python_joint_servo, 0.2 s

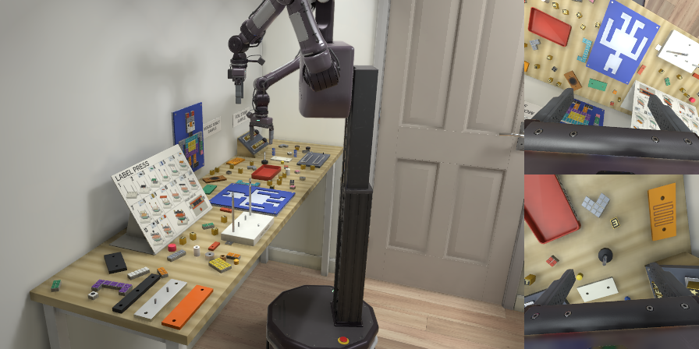R joints 80 95 -109 111 -62 -9 49, 305 -455 126, 0 0 -100, 81 -58 0, 110. L joints 160 4 -131 115 -28 50 -156, 376 -1 424, 0 0 -100, 0 100 0, 110. Torso joints 899. Base. Camera 225 1853 766, 3 -94 -34, -100 -3 1
right.servo_j([1.399, 1.665, -1.911, 1.942, -1.080, -0.164, 0.857])
right.gripper.move(0.110)
left.servo_j([2.788, 0.070, -2.293, 2.013, -0.494, 0.877, -2.726])
left.gripper.move(0.110)
torso.move(0.899)
base.move(0.000, 0.000, 0.000)

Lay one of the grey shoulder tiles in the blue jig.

right.servo_j([1.366, 1.730, -1.909, 1.870, -1.039, -0.122, 0.728])
left.servo_j([2.791, 0.073, -2.291, 2.018, -0.494, 0.876, -2.724])
